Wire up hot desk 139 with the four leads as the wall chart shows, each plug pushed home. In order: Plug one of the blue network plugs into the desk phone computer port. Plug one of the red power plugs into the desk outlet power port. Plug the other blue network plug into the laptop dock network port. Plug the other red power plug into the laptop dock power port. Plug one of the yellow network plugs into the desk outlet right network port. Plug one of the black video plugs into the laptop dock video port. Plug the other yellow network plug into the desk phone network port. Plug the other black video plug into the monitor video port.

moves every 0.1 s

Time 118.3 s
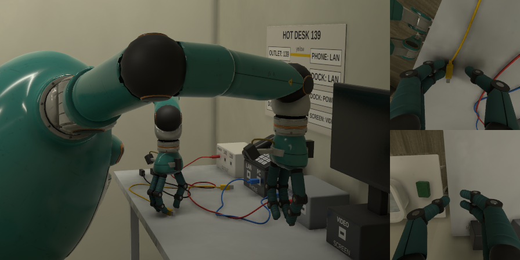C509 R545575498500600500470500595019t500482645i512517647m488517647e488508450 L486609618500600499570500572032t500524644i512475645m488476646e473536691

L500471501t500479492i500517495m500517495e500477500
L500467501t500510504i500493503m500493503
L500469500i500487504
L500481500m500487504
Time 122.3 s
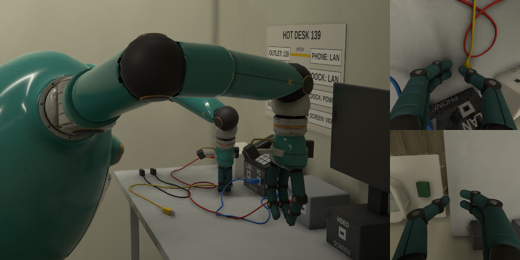C509 R545575498500600500470500595019t500482645i512517647m488517647e488508450 L525610673499593536496464593011t500516645i512487646m488487646e469531695

L499504507495500500500i500497501m500498501
L499505508493500500500
L499505508492500500500i500496502m500497502
L499506508491500500500
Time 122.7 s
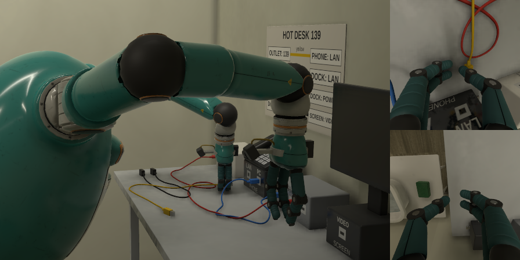C509 R545575498500600500470500595019t500482645i512517647m488517647e488508450 L525610675500597526496474596011t500516645i512487646m488487646e465531698

L499506508488500500500i500495502
L498507508486500500500m500496502
L498507509486500500500i500495502m500496502
L498507508488500500500t500496500i500501501m500502501
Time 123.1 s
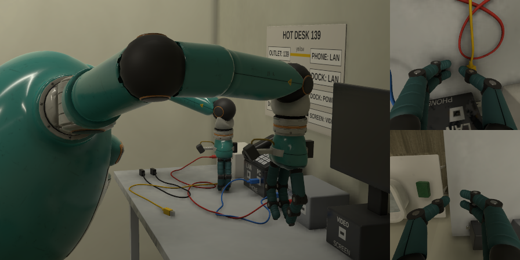C509 R545575498500600500470500595019t500482645i512517647m488517647e488508450 L525611677500600508496492600013t500516645i512485646m488485646e459531702

L499507506493500500500i500504501m500504501
Lt500496500i500505500m500505500
Lt500496500i500505500m500505500
L498507502t500496500i500505500m500505500
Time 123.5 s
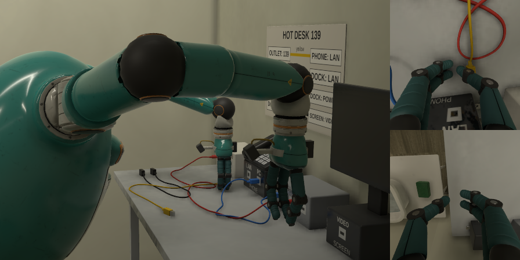C509 R545575498500600500470500595019t500482645i512517647m488517647e488508450 L525611678501600502496499600004t500510645i512489646m488490646e457531703

Lt500496500i500504500m500505500
Lt500496500i500504500m500505500
Lt500496500i500504500m500504500
Lt500499500i500501500m500500501
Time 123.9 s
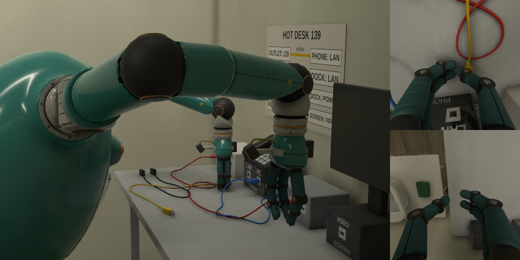C509 R545575498500600500470500595019t500482645i512517647m488517647e488508450 L525611678501600502496498600000t500506645i512494646m488495646e457531703

Lt500493497i500505498m500505498
Lt500485492i500511495m500512494
Lt500479488i500516492m500517491
L499504500
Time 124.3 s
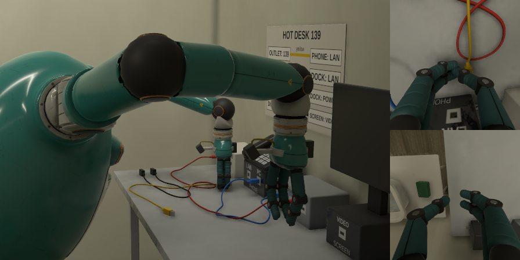C509 R545575498500600500470500595019t500482645i512517647m488517647e488508450 L525611678501600502496498600000t500502643i512497644m488498644e457531703

L499500501t500483490m500514493
L499494501e500493500
L500483500
L500475499
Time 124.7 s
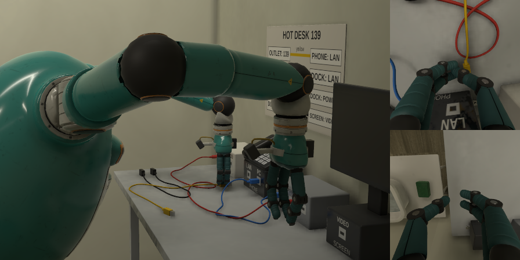C509 R545575498500600500470500595019t500482645i512517647m488517647e488508450 L525607678500600502496498600000t500501643i512497644m488498645e457529703

L500475499
L500480500
L500489500
L500496500
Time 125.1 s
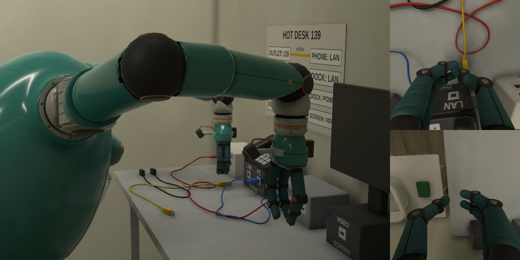C509 R545575498500600500470500595019t500482645i512517647m488517647e488508450 L525600678500600502496498600000t500501643i512497644m488498645e456525703

Lt500486492i500511495m500512494
Lt500492495i500506497m500507497
L501500500t500496497i500503498m500504498
L505501495505500500500t500500499i500499500m500500499
L509501490512500501500t500508501i500493501m500492501
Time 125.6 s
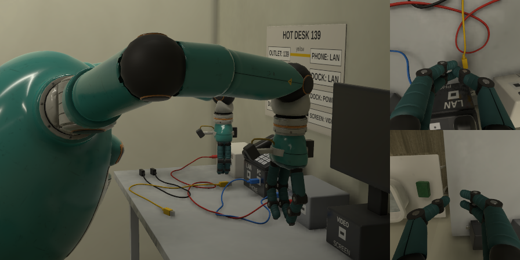C509 R545575498500600500470500595019t500482645i512517647m488517647e488508450 L526600677500600505496495600000t500503643i512496645m488497645e457525703

L512501486518500502500t500513502i500488502m500488502
L513501485521500501500t500513502m500488502
L512501487519500501500t500508501m500493501
L510500490514500501500
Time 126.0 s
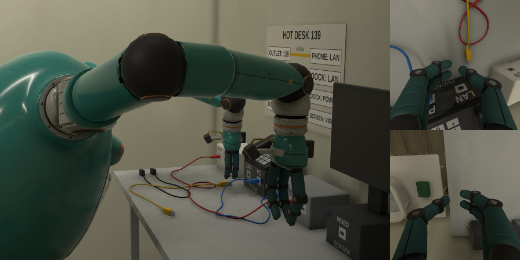C509 R545575498500600500470500595019t500482645i512517647m488517647e488508450 L531600672499595532496468595014t500516645i512485647m488485647e470526694

L505500494507500500500t500500501
Lt500499500
Lt500499500i500501500
Lt500499500m500501500
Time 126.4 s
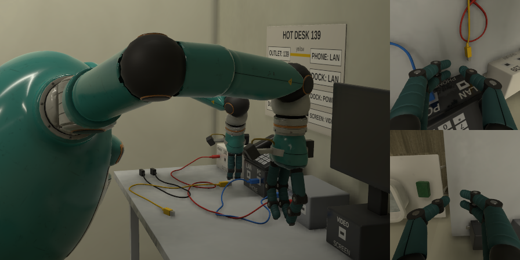C509 R545575498500600500470500595019t500482645i512517647m488517647e488508450 L532599671499592538496462592014t500516645i512485647m488485647e473526691

L500501501500499500500
L497504506500495500500
L492508512500490501500
L489510516500486501500
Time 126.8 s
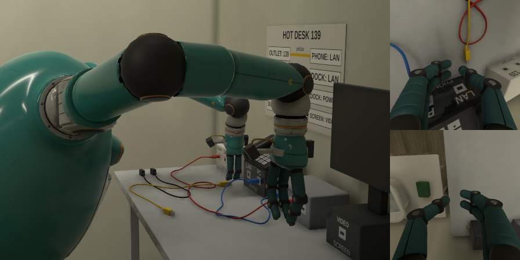C509 R545575498500600500470500595019t500482645i512517647m488517647e488508450 L531601673496592538489462592013t500516645i512485647m488485647e473527692

L489511516500485500500
L492513513500488500500
L494515509500493500500
L497512505500497500500
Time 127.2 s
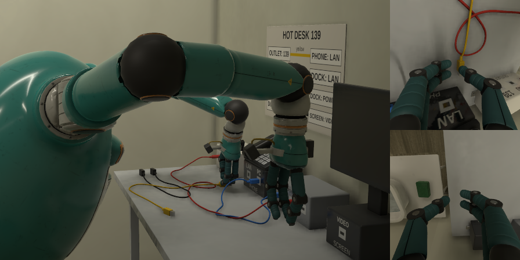C509 R545575498500600500470500595019t500482645i512517647m488517647e488508450 L527606679489592536474462589013t500516645i512485647m488486647e471530694

L498508504e500500500
L499505503
L499504504499500500500
L498505505
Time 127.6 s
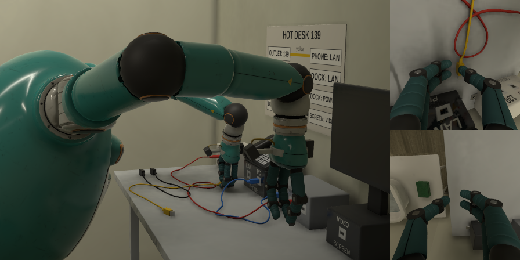C509 R545575498500600500470500595019t500482645i512517647m488517647e488508450 L526608680489593536473462588012t500515645i512485647m488486647e470530694

L498506506
L498507506498500500500
L497507507496500499500
L497508507495501498500
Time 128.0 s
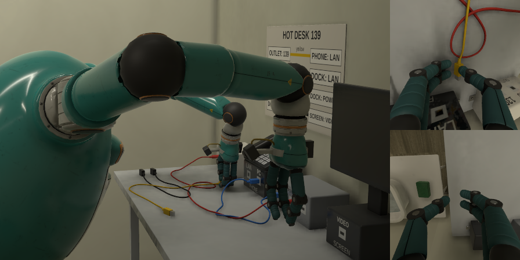C509 R545575498500600500470500595019t500482645i512517647m488517647e488508450 L526609683489593534472464589012t500515644i512485647m488486647e468530695

L497508507493501498500t500501502
L497508506491500498500t500502502
L497509506490500498500
L498507505488501497500t500499501
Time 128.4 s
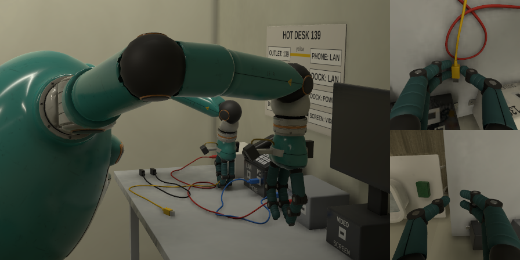C509 R545575498500600500470500595019t500482645i512517647m488517647e488508450 L525610685493597523472476593013t500518646i512487646m488487646e463530699

L498505507486500496500t500498500m500498501
L498505507486500496500i500498501
L498505506488500496500t500497499i500502501
L498505504493500498500t500492497i500503499m500503499
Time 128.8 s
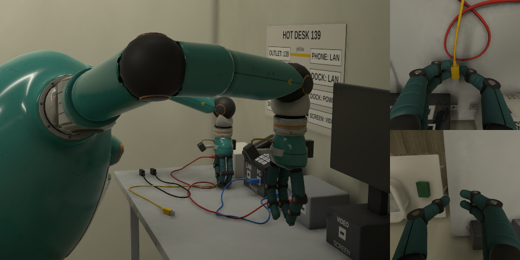C509 R545575498500600500470500595019t500482645i512517647m488517647e488508450 L525611686499600504471496596013t500516646i512486646m488486646e456530703

L499505502497500499500t500485493i500510496m500511496
Lt500478489i500517492m500518492
L500503499t500478489i500517492m500518492
L499499500t500478489i500516493m500517493
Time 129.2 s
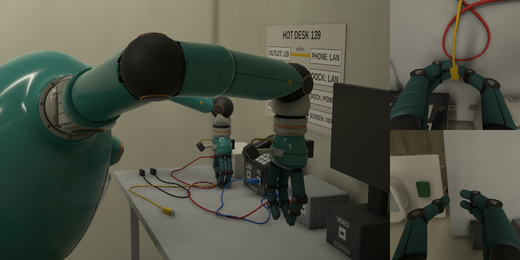C509 R545575498500600500470500595019t500482645i512517647m488517647e488508450 L524611687500600501471499596008t500513644i512488645m488487646e454531704

L499493500
L500482500
L500475500
L500475499
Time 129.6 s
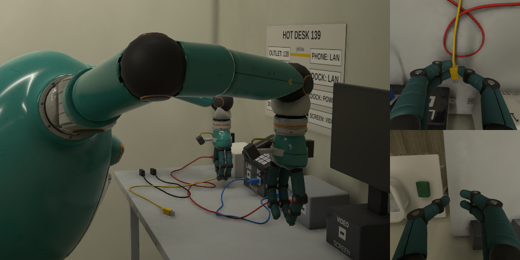C509 R545575498500600500470500595019t500482645i512517647m488517647e488508450 L524605687500600501471499596008t500512644i512488645m488487646e453528705

L500480499
L500488500
hold
hold
